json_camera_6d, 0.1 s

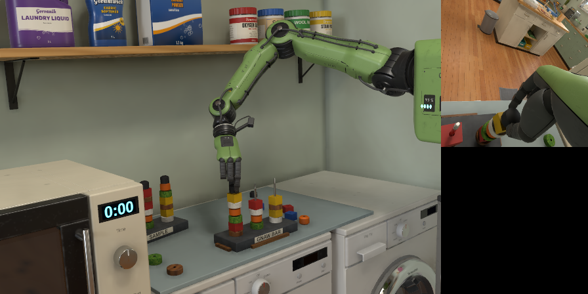R 37 105 1329, 5 99 17, 7 16 -98, 11, tips 10 27 124, 19 63 125, 7 44 70, -10 41 62. Base. Camera 508, -5 -98 -17
{"arm": {"position": [0.037, 0.105, 1.329], "rotation": [0.997, -0.058, 0.057, 0.066, 0.162, -0.985], "gripper": 0.011, "thumb": [0.010, 0.027, 0.124], "index": [0.019, 0.063, 0.125], "middle": [0.007, 0.044, 0.070], "ring": [-0.010, 0.041, 0.062]}, "base": [0.000, 0.000, 0.000]}

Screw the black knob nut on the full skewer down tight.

{"arm": {"position": [0.038, 0.104, 1.329], "rotation": [0.997, -0.059, 0.056, 0.065, 0.161, -0.985], "gripper": 0.000, "thumb": [0.018, 0.039, 0.121], "index": [0.016, 0.052, 0.122], "middle": [0.007, 0.044, 0.070], "ring": [-0.010, 0.041, 0.062]}, "base": [0.000, 0.000, 0.000]}
